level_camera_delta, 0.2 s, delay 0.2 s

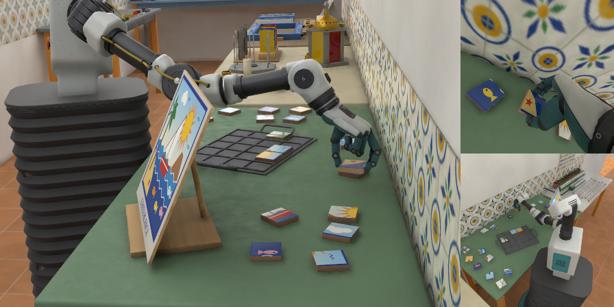R 258 476 1374, 0 100 0, 94 0 -35, 51, tips 15 13 124, 24 79 126, 7 79 125, -9 41 58, -21 40 52. Base. Camera 1341, -1 31 95, 100 4 0

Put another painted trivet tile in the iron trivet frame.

R500499500500500500486t501514498i499493500m500493499r499501499l500500499 B499500501
